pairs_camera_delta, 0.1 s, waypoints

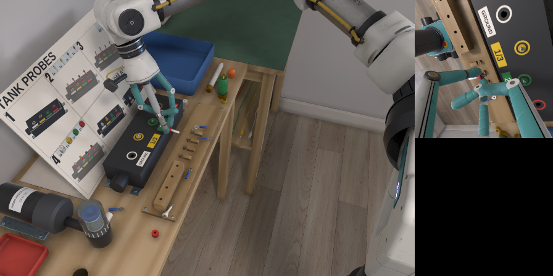R -105 -28 894, 26 77 59, -29 -52 80, 33, tips 0 -11 200, -38 -22 150, -11 7 200. Base. Camera 741, 1 -68 -73

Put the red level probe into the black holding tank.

position x=-7 y=-27 z=+1 rotation rx=-9.1 ry=-17.0 rz=-3.1 grip=-14 thumb thumb_x=+0 thumb_y=+3 thumb_z=-1 index index_x=+0 index_y=+0 index_z=+0 middle middle_x=+4 middle_y=-4 middle_z=-1 | base forward=+0 left=+1 turn_left=+0.0
